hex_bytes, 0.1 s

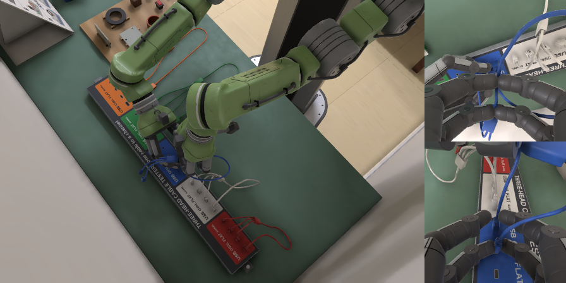R -30 920 299, 49 51 -71, -78 -10 -61, 6, tips 19 -11 147, 18 11 147, -18 11 146, -18 -7 143. L -2 842 283, -14 99 -4, 31 0 -95, 0, tips 18 8 131, 18 -5 132, -18 -7 132, -18 7 132. Base. Camera 980, 6 93 36, 100 -6 0

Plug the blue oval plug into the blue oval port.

800800800800800800FFF800800800800800800800800800800800800800800800800800800FFF800800800800800800800800800800800800800800800
